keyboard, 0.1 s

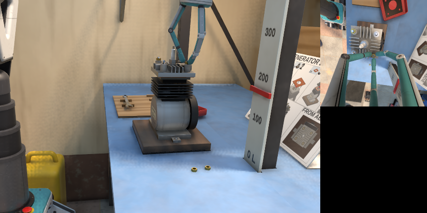R 85 106 840, -6 100 4, 98 7 -18, 16, tips 0 -14 200, 12 7 200, -12 8 200. Camera 1121, 1 29 96, 100 -5 0

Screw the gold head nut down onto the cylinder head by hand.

> f1 q7 x16
